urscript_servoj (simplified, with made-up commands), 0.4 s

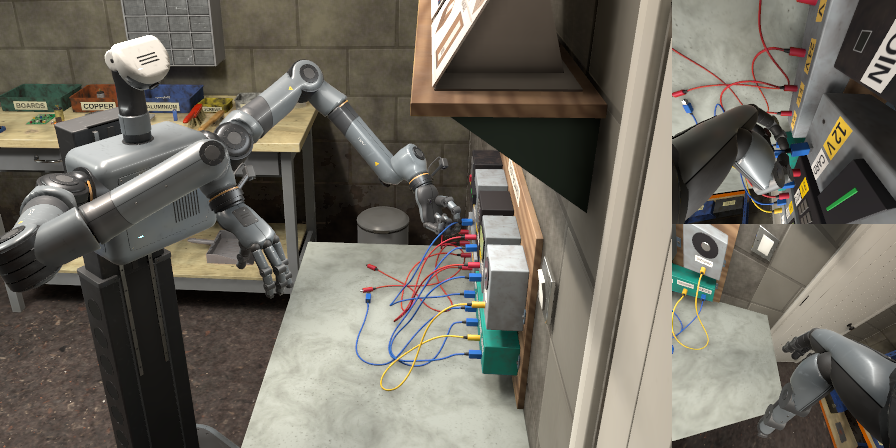R joints 80 59 -49 113 -113 95 -114, 502 -49 341, 0 0 -100, 100 0 0, 96, tips 17 -13 122, 29 106 123, 6 107 125, -18 107 121. L joints 44 118 -93 100 27 27 -107, 513 587 201, 98 -19 -5, 8 11 99, 0, tips 17 -35 108, 25 -55 110, 6 -44 75, -13 -40 67. Torso joints 706. Base. Camera 1384 -763 1002, -62 64 -45, 73 68 -3
right: servoj([1.3921, 1.0218, -0.8489, 1.9677, -1.9692, 1.6588, -1.9928])
right: rq_move(0)
right: set_thumb([0.017, -0.013, 0.122])
right: set_index([0.029, 0.106, 0.123])
right: set_middle([0.006, 0.107, 0.125])
right: set_ring([-0.018, 0.107, 0.121])
left: servoj([0.7611, 2.0536, -1.6310, 1.7435, 0.4655, 0.4768, -1.8756])
left: rq_move(255)
left: set_thumb([0.017, -0.035, 0.108])
left: set_index([0.025, -0.055, 0.110])
left: set_middle([0.006, -0.044, 0.075])
left: set_ring([-0.013, -0.040, 0.067])
set_torso([0.706])
set_base([0.000, 0.000, 0.0000])

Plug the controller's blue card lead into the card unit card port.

left: servoj([0.7606, 2.0529, -1.6294, 1.7416, 0.4627, 0.4768, -1.8724])
left: rq_move(254)
left: set_thumb([0.017, -0.041, 0.108])
left: set_index([0.025, -0.057, 0.109])
left: set_middle([0.006, -0.044, 0.076])
set_base([0.000, 0.000, 0.0002])
